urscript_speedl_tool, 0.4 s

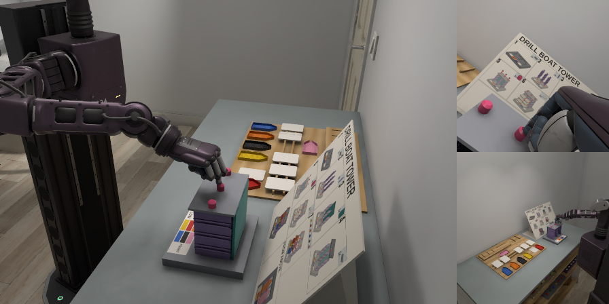R -19 431 684, 36 93 1, 91 -35 -23, 0, tips 18 37 68, 14 41 105, 5 37 62, -9 34 55, -18 33 50. Base. Camera 1419, 1 47 88, 100 -1 0

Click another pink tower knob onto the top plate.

speedl(in_tool([-0.004, -0.009, 0.027, 0.00, 0.00, 0.00]), a=5)
rq_move(255)
set_thumb([0.000, 0.000, 0.000])
set_index([0.000, -0.002, -0.002])
set_middle([0.000, 0.000, 0.000])
set_ring([0.000, 0.000, 0.000])
set_little([0.000, 0.000, 0.000])
set_base([0.000, 0.000, 0.000])
